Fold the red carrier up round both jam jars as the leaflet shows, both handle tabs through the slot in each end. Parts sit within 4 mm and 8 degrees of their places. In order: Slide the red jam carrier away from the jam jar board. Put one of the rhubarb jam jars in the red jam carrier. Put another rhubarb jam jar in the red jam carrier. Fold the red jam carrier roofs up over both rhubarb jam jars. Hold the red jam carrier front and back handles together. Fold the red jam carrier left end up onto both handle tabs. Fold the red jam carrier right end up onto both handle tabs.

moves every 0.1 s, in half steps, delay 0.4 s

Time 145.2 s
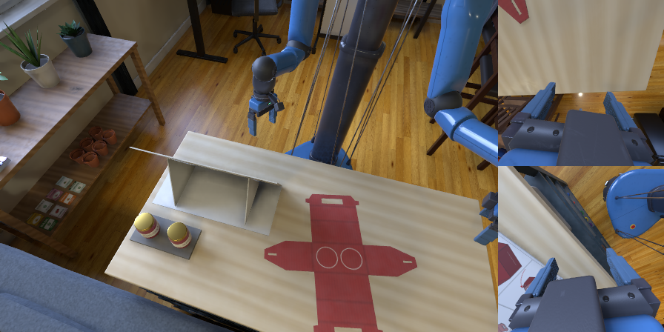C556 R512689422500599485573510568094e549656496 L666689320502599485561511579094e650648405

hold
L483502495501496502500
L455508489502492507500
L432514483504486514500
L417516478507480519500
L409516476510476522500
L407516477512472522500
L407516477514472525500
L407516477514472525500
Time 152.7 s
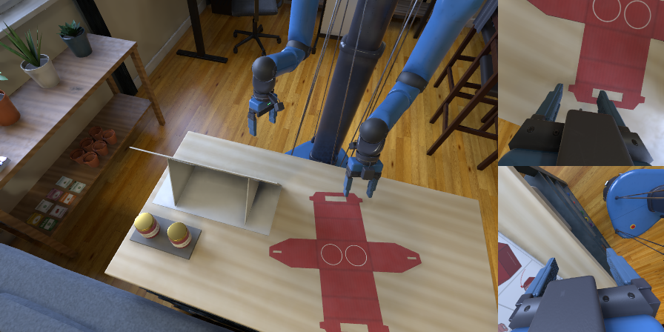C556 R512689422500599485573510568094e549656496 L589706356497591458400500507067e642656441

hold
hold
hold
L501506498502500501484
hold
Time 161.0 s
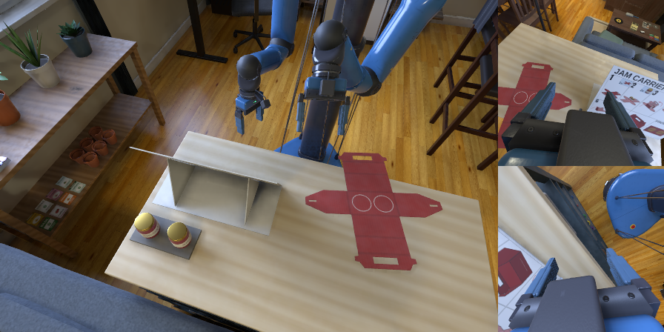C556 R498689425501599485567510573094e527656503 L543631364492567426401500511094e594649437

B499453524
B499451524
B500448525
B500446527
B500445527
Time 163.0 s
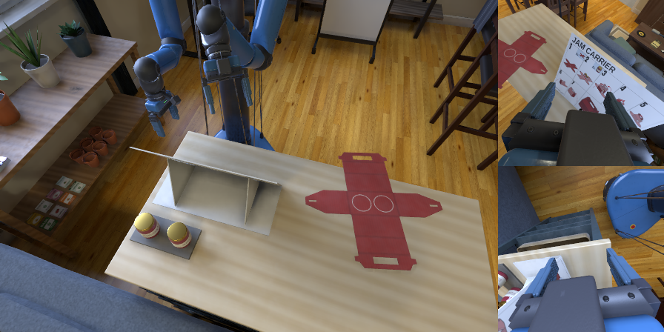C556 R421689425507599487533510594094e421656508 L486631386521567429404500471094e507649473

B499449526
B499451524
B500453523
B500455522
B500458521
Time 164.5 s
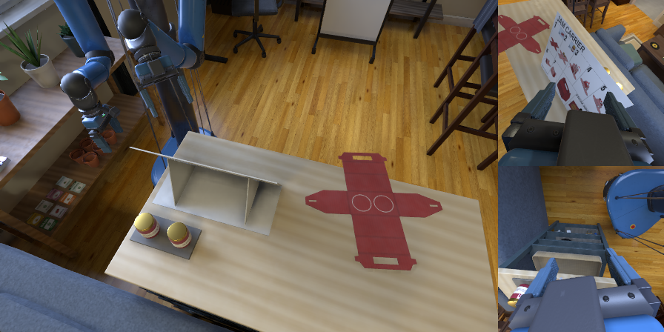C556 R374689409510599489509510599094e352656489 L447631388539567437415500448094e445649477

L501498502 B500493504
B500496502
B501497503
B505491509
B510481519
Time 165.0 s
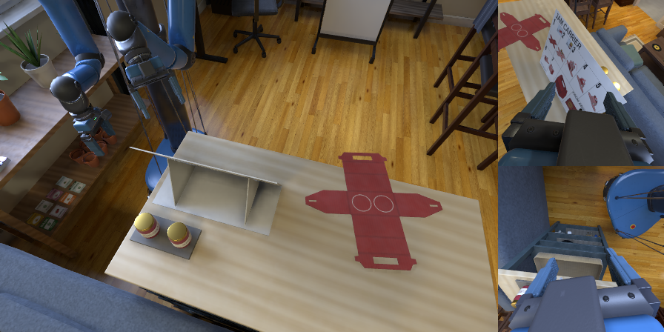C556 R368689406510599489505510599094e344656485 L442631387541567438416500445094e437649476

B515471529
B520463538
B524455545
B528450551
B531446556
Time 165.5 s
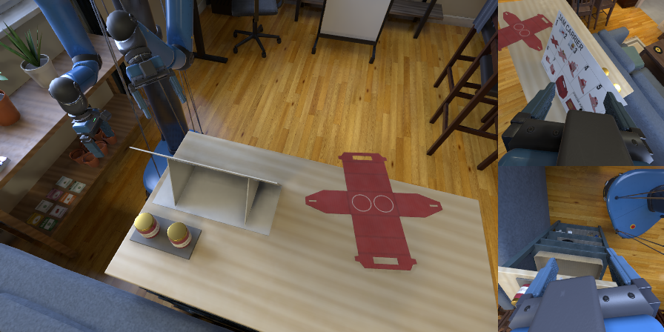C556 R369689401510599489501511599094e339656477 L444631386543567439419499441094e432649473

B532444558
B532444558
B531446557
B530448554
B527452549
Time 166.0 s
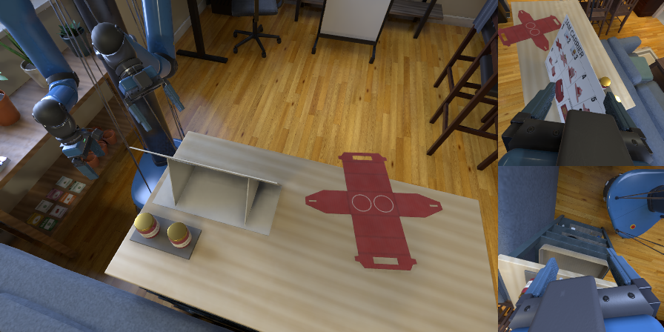C556 R369689376512599492482510598094e326656444 L445631375554567449431500427094e418649459

B523459543
B518467535
B513475526
B508485516
hold
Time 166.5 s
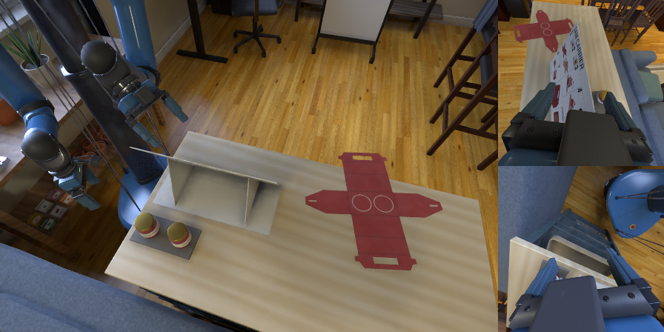C556 R376689351514599494464510593094e321656415 L450631364562567460446500416094e409649444

hold
hold
hold
hold
hold
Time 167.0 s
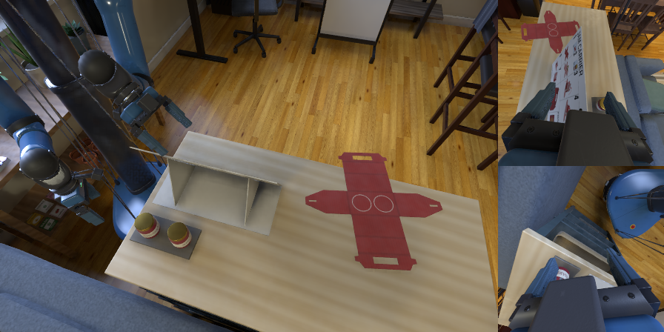C556 R380689341514599496456510589094e321656400 L454631361566567466453500411094e406649437

hold
hold
hold
hold
R507498477496478499500 L487486473499500502500
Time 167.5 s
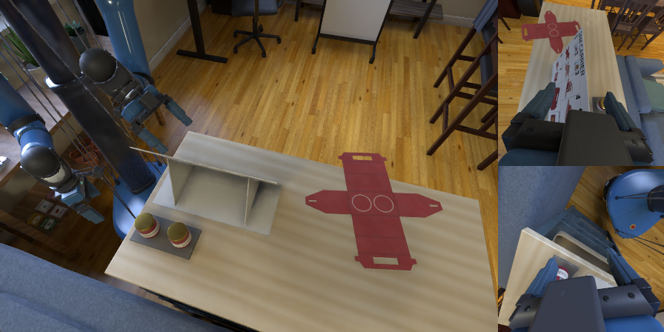C556 R380689342514599495457510589094e320656400 L454631361565567465453500412094e406649437

R511498453491454495500 L472476444501502502500
R515498442487438494500 L460484424503502505500
R515496440485428494494 L449498417504502507494
R514496444481424493500 L439518422504502507500
R514496450479422494500 L435542436504502509500
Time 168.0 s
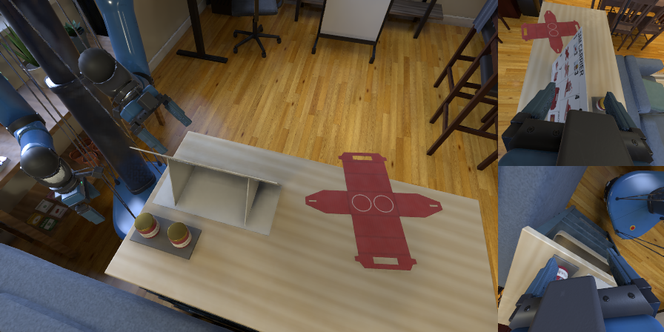C556 R381689341515599495451512586094e322656399 L453630360565567465453499411094e406647435

R513494454476422495500 L437562453504502509500
R513494454474424495500 L441576466504502509500
R513496454474424495500 L445588476504502509500
R514494452473424494500 L447594483505502512500
R514496452470426496500 L451594490505502512500
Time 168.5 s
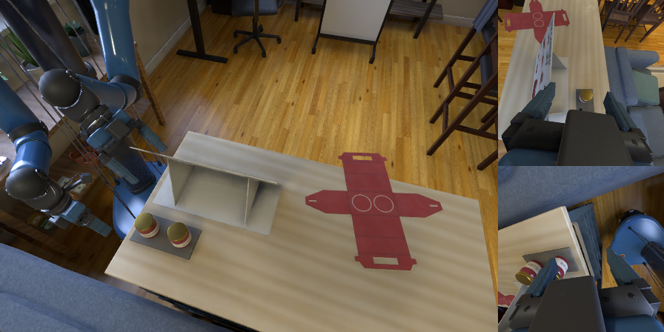C556 R386688324526596493407526527092e328656390 L437634337560573467452500412088e400639421

R514496452468426497500 L454594495505500510500
R514496452468426497500 L458598502505500510500
R512494449468428497500 L460598507504500507500
R513494448466432496500 L466596511504500507500
R514494446468438497500 L474590511504500507500
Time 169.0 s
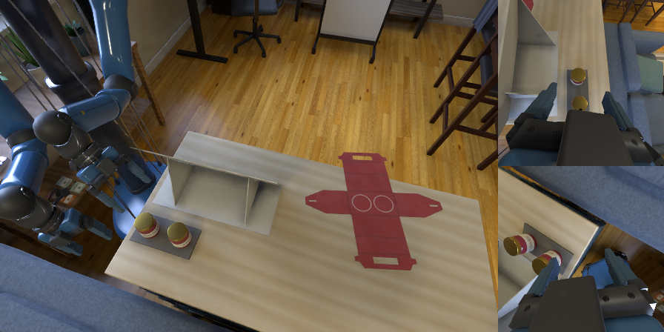C556 R390687310536593491417528452088e331654382 L422659332552580470452499412088e396642424

R514496452471448498500 L488576505
R512496460477462500500 L501556498501500502500
R507496477487480501500 L505530497
R502498492
hold
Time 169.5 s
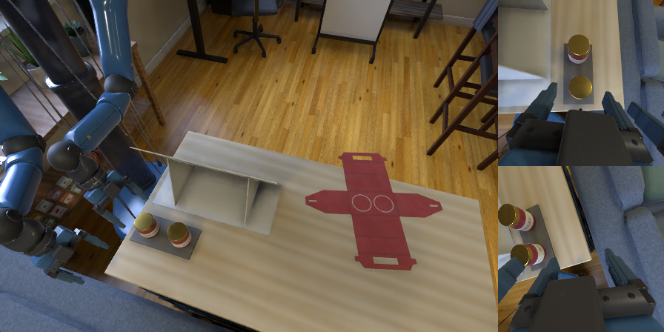C556 R393686296546588490464507407088e334652372 L414685334547584474452500412088e395644428

L499498502
hold
hold
L507516496
L515532492
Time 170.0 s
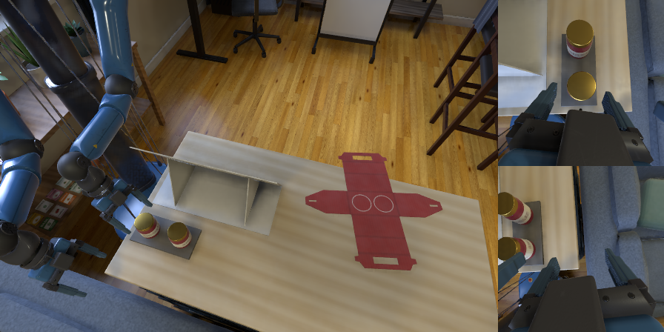C556 R395686292547588489477500403088e335651370 L414691333547585475452500412088e395644428

L519538491
L519538491
L519534493500498500500
L514526494500498500460
L508516494500500500460
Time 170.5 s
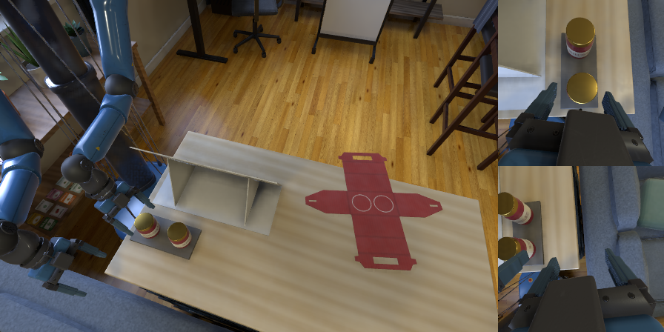C556 R395686292547588489477500403088e335651370 L416695332547585475452500412088e396643426

L505508497500502500460
hold
L500500500500500500460
L500500500500500500460
L500500500500500500490
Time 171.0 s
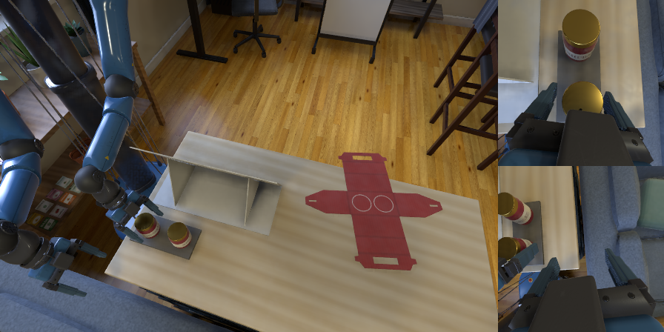C556 R395686292547588489477500403088e335651370 L420703330547585475453500412088e397642424

L500500500500500500490
L500500500500500500490
hold
hold
hold
hold
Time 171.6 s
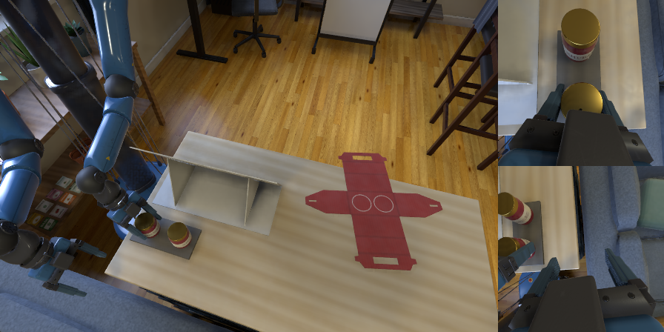C556 R395685292547588489477500403088e335651370 L420703330547585475453500412063e397642424

L499474502
L500444500
L501418498500502500500
L502402499500506500500
L505392497500506500500
L512390495500508500500
L526394491501508498500
L539398486501508498500
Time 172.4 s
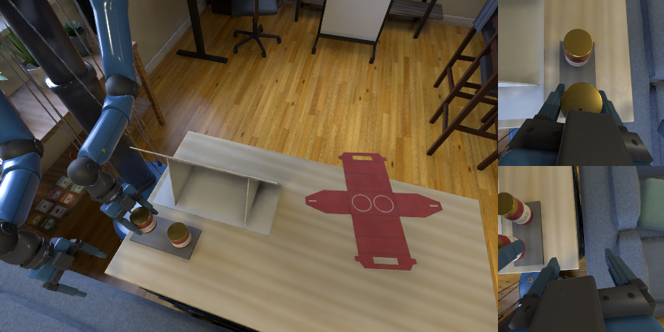C556 R395686292547588489477500403088e335651370 L420687330546585474450500413062e398643425

L554404484500510500500
R503500503 L565410485498512499500
R525500520 L573418492498510499500
R551498540 L577424499500510500500
R568498553 L582428505500512500500
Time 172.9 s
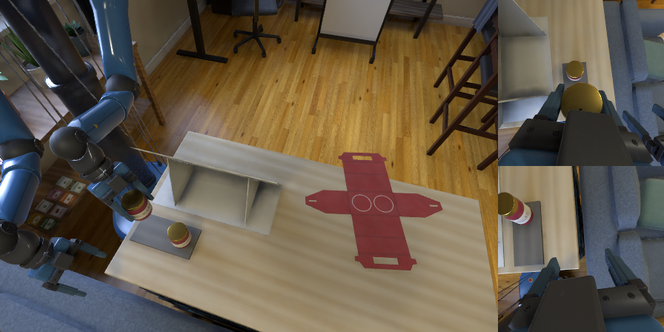C556 R395686292547588489477500403088e335651370 L427662328544585471444500417062e400640421

R576500560 L587430510500510500500
R580500563 L586438519500510500500
R580500563 L588444527501510498500
R580500561 L588452536499510498500
R578500560 L585460545498508499500
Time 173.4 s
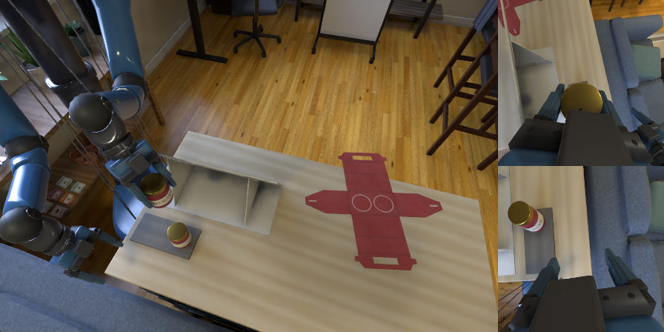C556 R409686302547588489477500403088e338652374 L451639327540585466435500424062e413632413

R576500560 L581472557500508500500
R572504554501498498500 L575484563500506500500
R556516535 L560494559500504500500
R539526517 L542500550500504500500
R517518505 L521502529
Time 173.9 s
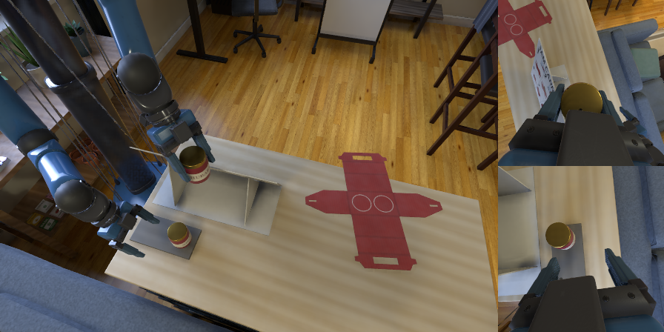C556 R431686319547588489476500403088e345651378 L475628338537585462428500430062e427630416

R504504499
hold
hold
L499496502
hold
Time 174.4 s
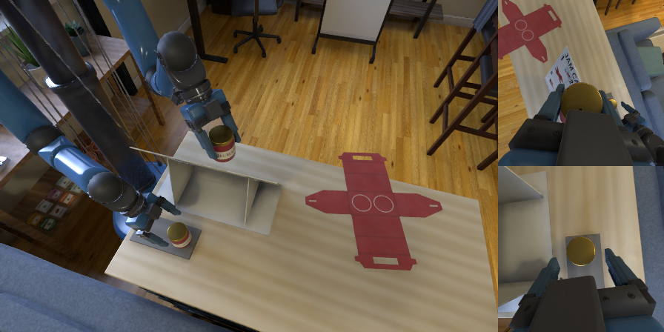C556 R440690324547587489477500403088e349650378 L485628349536585461426500432062e433633421

R499500502
L501496502
L499496502
hold
hold
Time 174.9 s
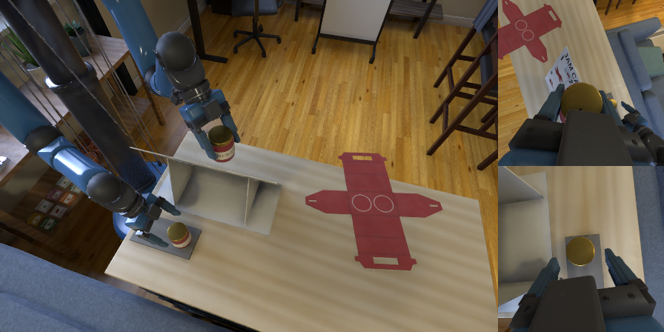C556 R440690324547587489477500403088e349650378 L485628349536585461426500432062e433632421

hold
R509516498
R518532497
R522540496500502500500
R520542495
R518536495
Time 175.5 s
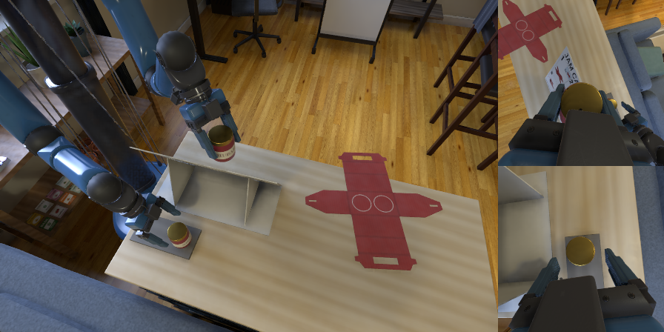C556 R440690324547587489477500403088e349650378 L485628349536585461426500432062e433632421

R514526496500500500460
R509516498500500500460
R504508499498500499460
R502504501
R499500502500500500500
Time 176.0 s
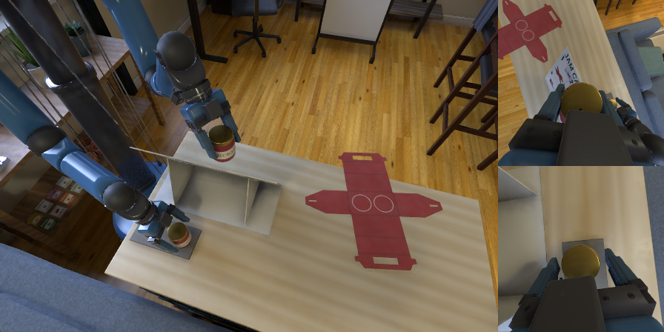C556 R446702323547587489476500403088e354648376 L485628349536585461426500432062e433632421

R499498502500500500460
R500498500500500500460
R500498500500500500490
R500498500500500500490
R500498500500500500490
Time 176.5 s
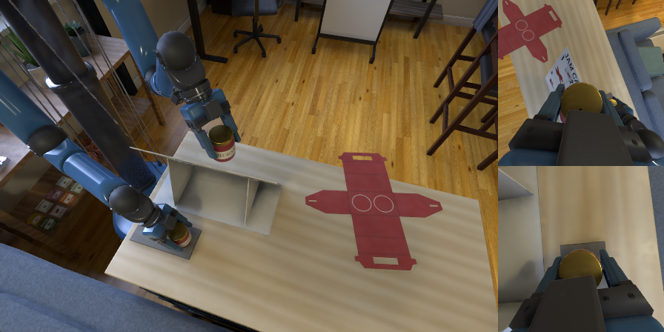C556 R447704322547587488476500403063e354648375 L485628349536585461426500432062e433632421

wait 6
R498498501
R498496501
hold
hold
R498470499
R496440499500502500500
R492418491500506500500
R485406479500510500500
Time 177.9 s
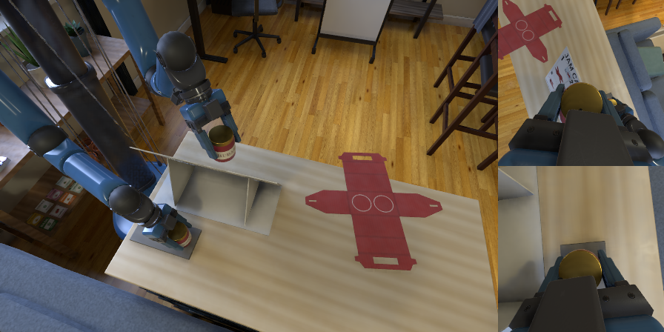C556 R447704322547588489477500403063e354648375 L485628349536585461426500432062e433632421

R474406459500512500500
R465414442500514500500
R462416437500516500500
R465410440500518500500
R469404447500520500500
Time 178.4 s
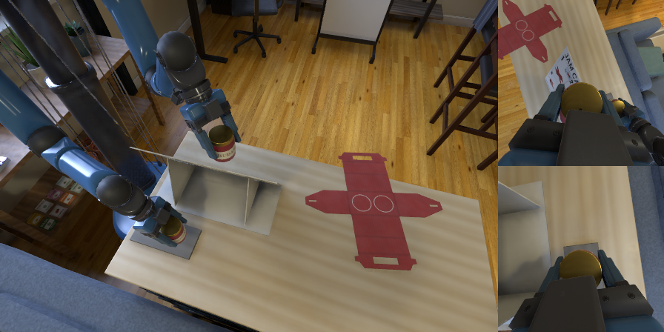C556 R445685319546587486471500404063e354647374 L485628349536585461426500432062e433632421

R477400456500520500500
R487394467500518500500
R494390477498516499500
R504394493498514499500
R514400508500514500500
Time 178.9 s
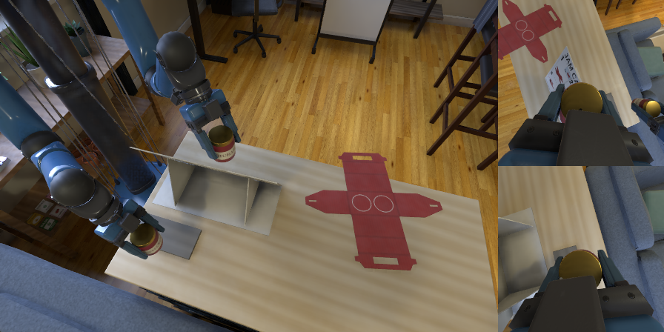C556 R436661303544587479456500410063e358642365 L485628349536585461426500432062e433632421

R520416518500510500500
R519436520500506500500
R513464514500504500500
hold
R498496501
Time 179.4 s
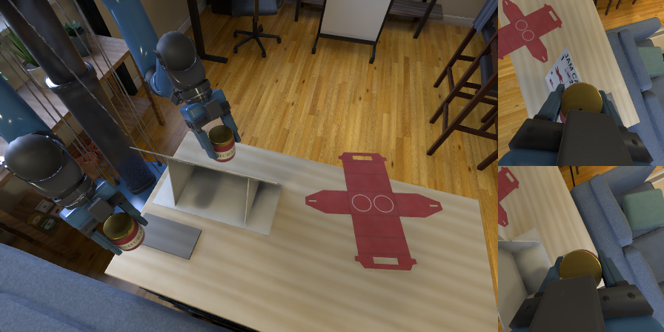C556 R437634300540587472444500417063e368633357 L485628349536585461426500432062e433632421

hold
hold
B499503497
B496509493
B493517488
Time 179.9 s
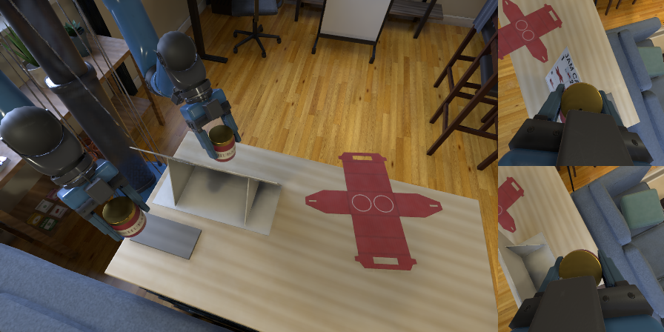C556 R439628303539587472442500419063e371631357 L485628349536585461426500432062e433632421

B490524483
B488530478
B486534474
R500496506 B484539470
B482543467
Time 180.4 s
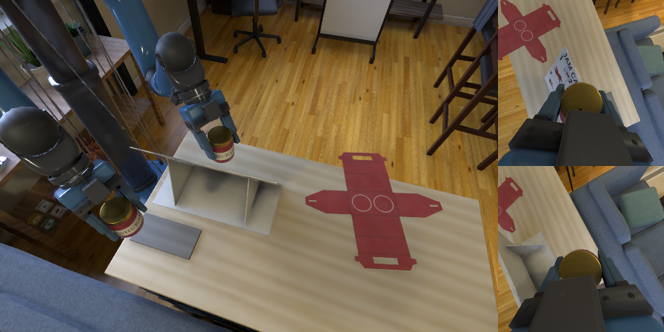C556 R437628304539587471439500420063e371631363 L484628349535585460425500434062e435632425

B481547465
B481549463
B481550462
B481550462
B480549463
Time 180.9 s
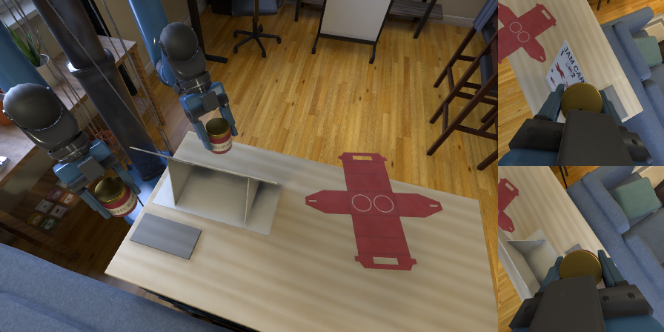C556 R431628315536587467432500427063e370631378 L482628355531585457418500442062e439632434

B481547464
B482544466
B484541469
B485536473
B487531476
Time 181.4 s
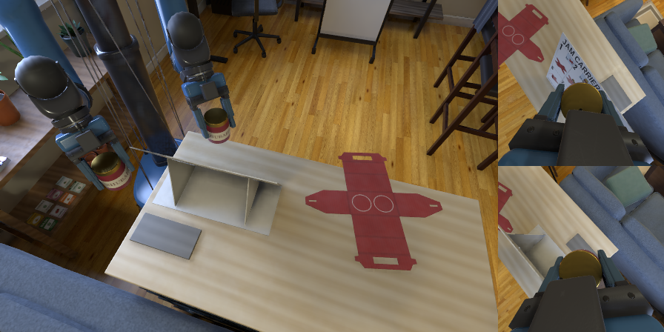C556 R424628333530587462421500438063e374631406 L480628364523585452410500456062e451632450

B489526480
B492520485
B495512491
B498505496
B500502498
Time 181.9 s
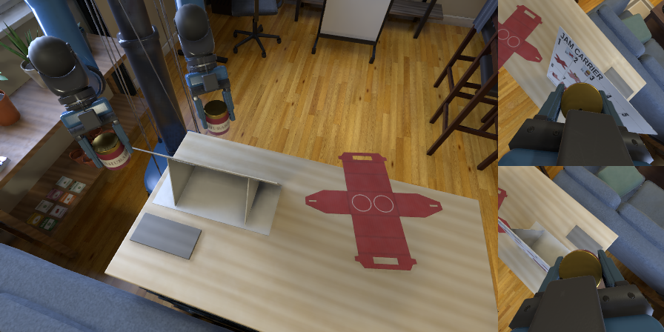C556 R420627344526587459416500446063e377631420 L480628370518585450406500465062e458632457

B501505497
B501510495
B501514493
B501518491
B501523488
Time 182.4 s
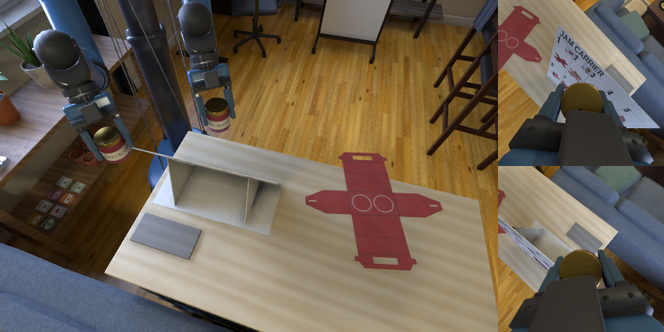C556 R419628348525587458414500449063e379631425 L480628371517585450405500468062e462632459

B502527485
B503531483
B504534481
B504538479
B504542477
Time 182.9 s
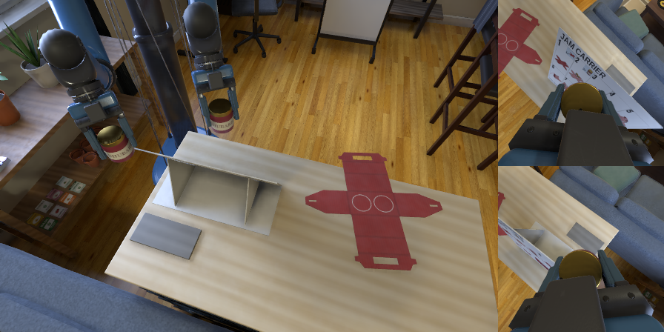C556 R422628350523587457412500452063e386631429 L484628371515585449404500471062e470632459

B504546475
B505549473
B505552472
B506554470
B506557468
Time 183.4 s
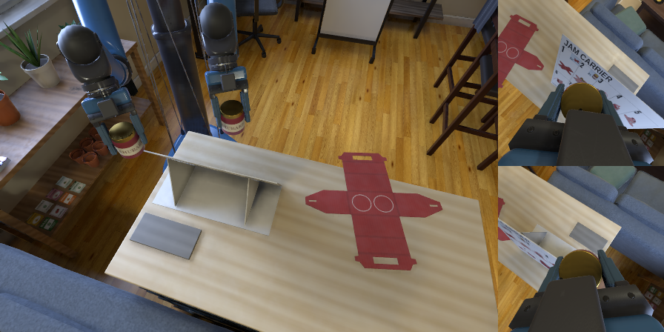C556 R429628353520587455409500460063e400631435 L491628369511585448402500479062e486632458

B507560467
B507562466
B507563465
B507566464
B507567464
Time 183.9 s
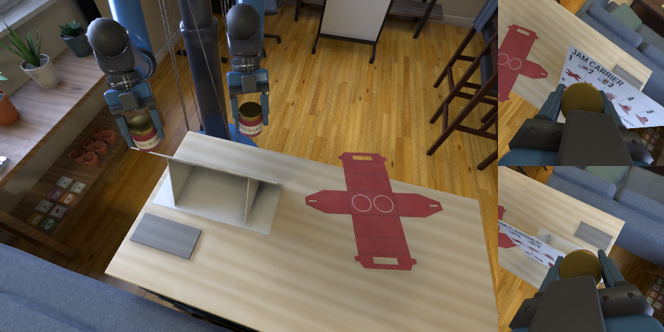C556 R439628357515587453404500470063e420631442 L503628366505585447400500490062e508632455

B507568463
B507569462
B508570461
B508570461
B508570462
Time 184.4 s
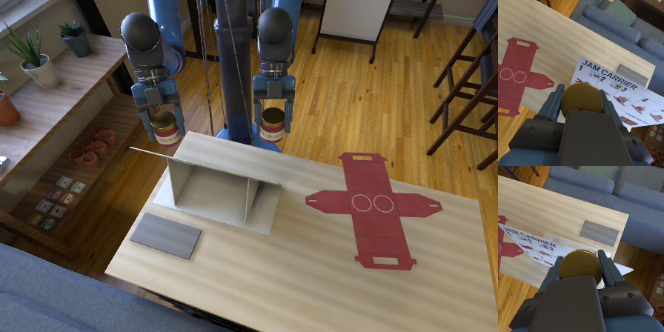C556 R450627360509587452402500482063e439631446 L515628361498585447400500503062e528632449

B508571462
B508569462
B508569462
B507568463
B507567463
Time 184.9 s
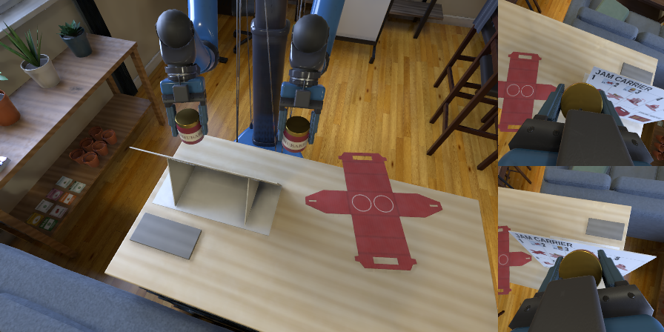C556 R466628361501587451400500498063e471631448 L530628352490585448402500519062e560632436

B507565464
B507564465
B507562466
B507559467
B506557469
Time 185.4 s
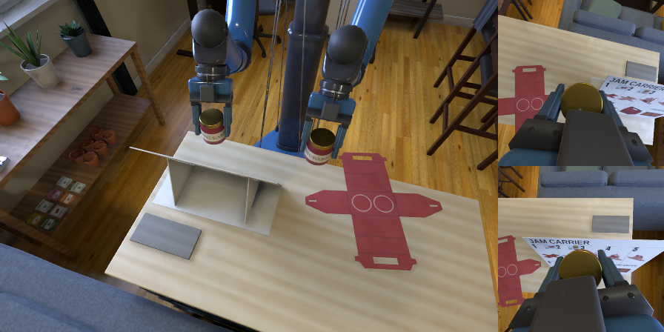C556 R479628361494587452401500513063e497631446 L541628342482585450406500533062e583632421

B505554470
B505551472
B505548474
B504545475
B504542477
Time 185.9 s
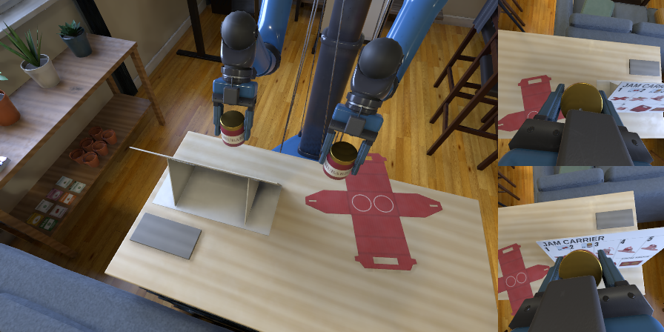C556 R490628358488587453403500524063e515631442 L550628333477585452410500543062e597632408

B504538479
B503534481
B503530484
B502526486
B502521488
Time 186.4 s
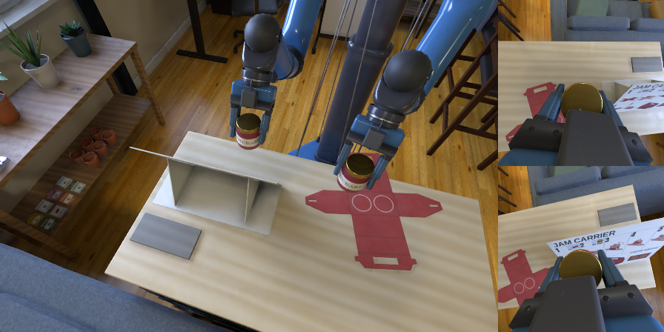C556 R500628356483587454406500534063e535631435 L556628324472585455415500553062e613632393

B501518490
B501514493
B501509495
B501504497
hold
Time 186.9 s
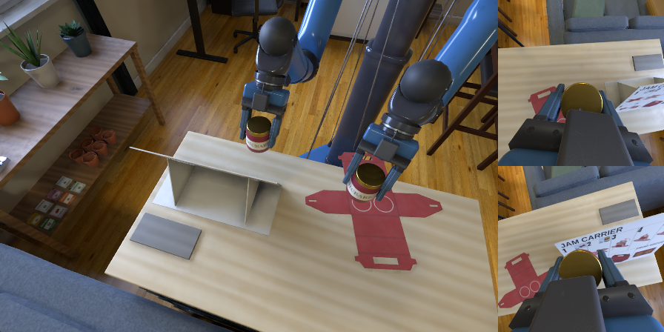C556 R504628354481587455408500540063e543631432 L559628319469585457418500558062e619632385

hold
hold
hold
hold
hold
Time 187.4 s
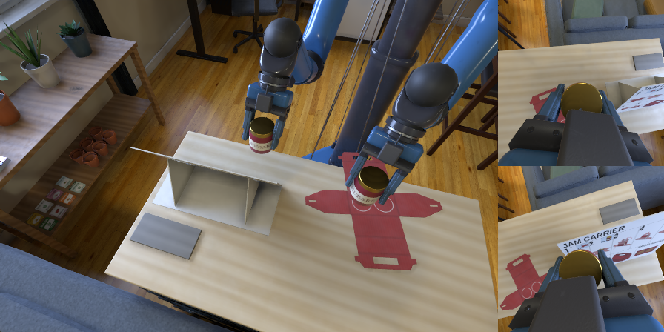C556 R505628353480587456409500541063e545631431 L560628318469585457419500559062e620632383

R525512501500496500500 L517512507500502500500
R546528501500494500500 L533526516500506500500
R565542500500490500500 L546538520500510500500
R580548498500486500500 L556544522500512500500
R588552498500484500500 L559550525500514500500
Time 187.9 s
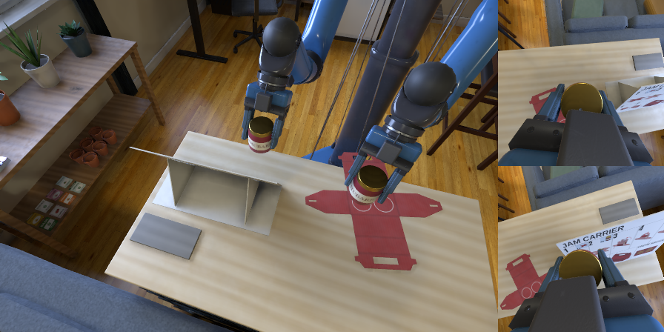C556 R505628353480587456409500541063e545631431 L560628318469585457419500559062e620632383

R588554498500482500500 L562552524500516500500
R585556500500480500500 L562554524500518500500
R584556499500478500500 L559554525500518500500
R584556499500478500500 L559554527500518500500
R584556499500478500500 L559554527500520500500
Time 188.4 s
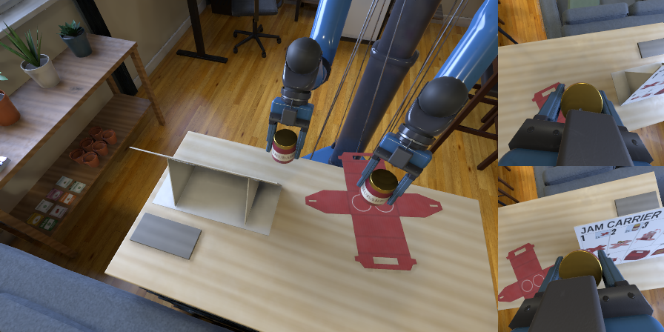C556 R523640353485587454405500531063e555639437 L572639323465585460425500566062e632643390

R585554500500476500500 L561554526500522500500
R585554500499476498500 L563554527501520498500
R586554498499478498500 L561554526498520499500
R586554498500478500500 L561556526498520499500
R585556500500478500500 L563556527500520500500
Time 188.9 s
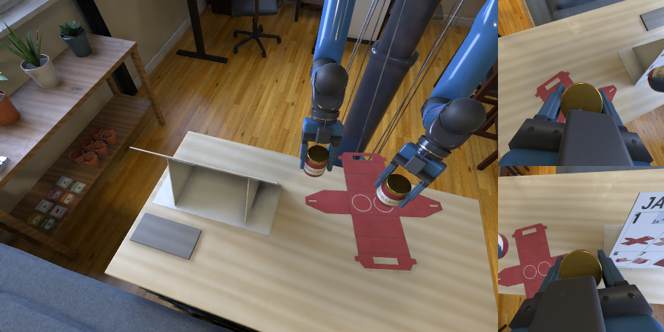C556 R549658352495588452400499509063e567647448 L590656330457585468440499580062e652653405

R585556500500478500500 L561554526501520498500
R584556499500480500500 L561556528501518498500
R584554499500482500500 L561556526500516500500
R579554500500484500500 L558552523500512500500
R570550502501488498500 L550546521500510500500
